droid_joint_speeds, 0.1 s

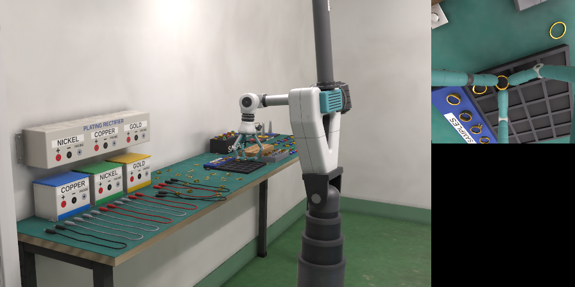R joints 84 70 -83 84 -90 82 58, 555 -419 -5, 2 8 -100, -71 70 4, 16, tips 0 -15 166, 13 7 166, -12 7 167. Torso joints 264. Base. Camera -594 1526 542, 55 -81 -19, -83 -56 0

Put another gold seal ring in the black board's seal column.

[0.00, 0.00, 0.00, -0.02, 0.00, 0.00, -0.01, 0.90, 0.000, -0.015, 0.000, 0.010, 0.005, 0.001, -0.011, 0.005, 0.000, 0.000, 0.000, 0.000, 0.00]
